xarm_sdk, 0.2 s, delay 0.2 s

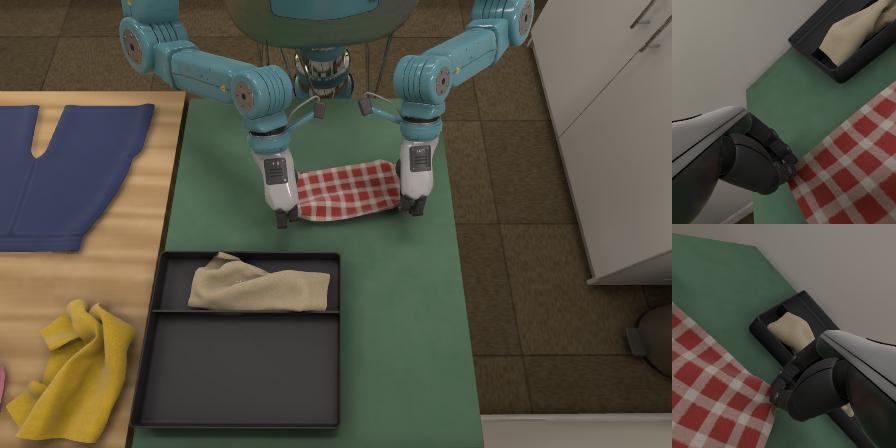R 482 -97 43, 2 0 -100, 100 1 2, 0, tips 16 44 122, 20 56 125, 4 53 124. L 479 116 42, 2 1 -100, -100 -2 -2, 0, tips 14 -47 122, 21 -57 126, 4 -54 124. Base. Camera 782 -47 699, -38 4 -93, 10 100 1
right.set_servo_cartesian([481.9, -96.9, 43.3, 178.9, 0.2, 90.6])
right.set_gripper_position(0)
right.move_thumb(15.7, 44.0, 122.0)
right.move_index(19.8, 56.2, 124.9)
right.move_middle(3.9, 53.2, 123.7)
left.set_servo_cartesian([479.1, 115.5, 42.2, -179.1, 0.3, -89.1])
left.set_gripper_position(0)
left.move_thumb(14.2, -46.9, 121.6)
left.move_index(20.9, -56.8, 125.6)
left.move_middle(4.0, -53.9, 124.1)
base.move(0.0, 0.0, 0.0)

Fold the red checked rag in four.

right.set_servo_cartesian([509.6, -97.1, 22.2, 178.6, 0.1, 90.7])
right.move_thumb(17.9, 62.1, 113.6)
right.move_index(19.6, 40.8, 118.6)
right.move_middle(4.4, 47.6, 120.8)
left.set_servo_cartesian([507.2, 115.5, 21.0, -178.8, 0.1, -89.2])
left.move_thumb(18.2, -63.9, 113.5)
left.move_index(19.7, -39.0, 117.7)
left.move_middle(4.9, -48.5, 121.9)
